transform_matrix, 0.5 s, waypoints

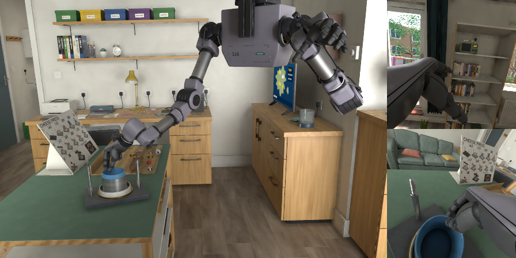R 590 -393 114, 32 -3 -95, -12 -99 -1, 0, tips 15 37 124, 21 54 126, 5 52 124, -12 43 55, -28 41 51. L 566 430 598, 79 -15 -59, -46 -78 -42, 96, tips 15 12 123, 26 -105 124, 5 -106 125, -16 -106 122, -40 -102 103. Base. Camera 1411 705 607, -77 -59 -24, -61 80 -2
right matrix: 0.940 -0.124 0.318 0.590 -0.120 -0.992 -0.031 -0.393 0.320 -0.009 -0.947 0.114; gripper: 0.000; thumb: 0.015 0.037 0.124; index: 0.021 0.054 0.126; middle: 0.005 0.052 0.124; ring: -0.012 0.043 0.055; little: -0.028 0.041 0.051
left matrix: 0.397 -0.460 0.794 0.566 -0.606 -0.781 -0.150 0.430 0.690 -0.421 -0.589 0.598; gripper: 0.096; thumb: 0.015 0.012 0.123; index: 0.026 -0.105 0.124; middle: 0.005 -0.106 0.125; ring: -0.016 -0.106 0.122; little: -0.040 -0.102 0.103
base: 0.000 0.000 0.000

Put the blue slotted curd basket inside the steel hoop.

right matrix: 0.940 -0.124 0.318 0.589 -0.118 -0.992 -0.038 -0.393 0.321 -0.001 -0.947 0.113; gripper: 0.019; thumb: 0.015 0.030 0.125; index: 0.022 0.064 0.125; middle: 0.005 0.064 0.126; ring: -0.012 0.041 0.064; little: -0.027 0.037 0.057
left matrix: 0.397 -0.460 0.794 0.566 -0.606 -0.782 -0.150 0.430 0.690 -0.421 -0.589 0.598
